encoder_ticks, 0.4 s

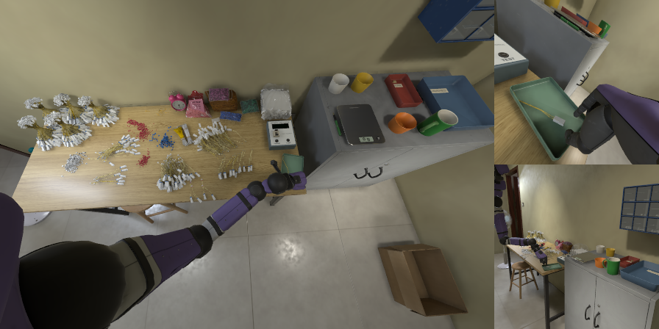R joints -36 2 97 21 -58 9, 438 260 48, 2 16 -99, 99 13 5, 12, tips 15 26 122, 15 69 123, 6 37 87, -9 31 79, -18 32 70. Torso joints 306. Base. Camera 204 56 813, 3 36 -93, 100 -8 0
1643,2073,3149,2284,1388,2154,12,15,26,122,15,69,123,6,37,87,-9,31,79,-18,32,70,306,0,0,2048

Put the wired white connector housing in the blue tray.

1629,2082,3133,2316,1393,2150,11,15,26,122,15,69,123,6,37,87,-9,31,78,-18,32,71,305,0,0,2048
